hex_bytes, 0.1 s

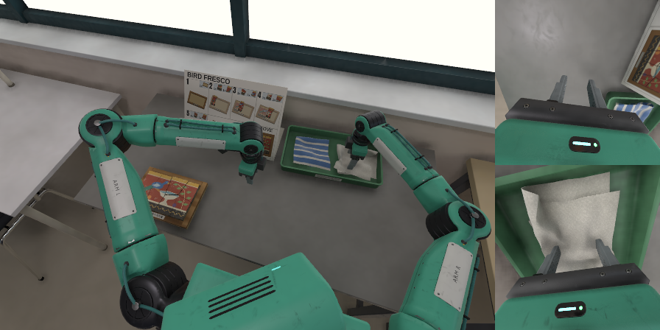R 386 816 554, 0 100 -1, -25 -1 -97, 70. L -14 726 433, 0 100 1, 36 -1 93, 40. Base. Camera 838, -4 84 55, 100 4 0

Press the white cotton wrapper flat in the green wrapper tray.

7E37FF8048008008005CE800800800800800800A21800800800
